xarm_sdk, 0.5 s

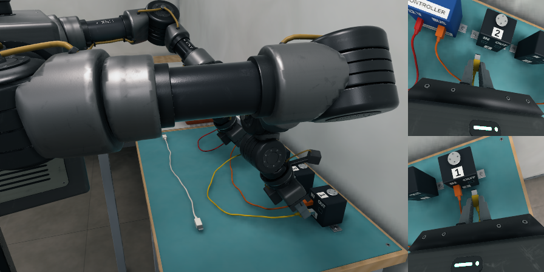R 577 -239 55, 54 -14 -83, -26 -97 0, 14. L 630 58 63, 55 -7 -83, -12 -99 0, 14. Base. Camera 97 -634 522, 43 79 -43, 88 -48 0
right.set_servo_cartesian([577.2, -238.8, 55.0, -179.9, -33.9, -15.0])
right.set_gripper_position(106)
left.set_servo_cartesian([629.5, 58.5, 62.9, -179.8, -33.7, -7.1])
left.set_gripper_position(106)
base.move(0.0, 0.0, 0.0)

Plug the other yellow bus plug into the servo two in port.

right.set_servo_cartesian([589.3, -239.8, 50.9, -180.0, -34.0, -12.8])
right.set_gripper_position(0)
left.set_servo_cartesian([656.7, 48.8, 51.0, -180.1, -34.2, -12.6])
left.set_gripper_position(0)
base.move(0.1, 0.0, 0.0)
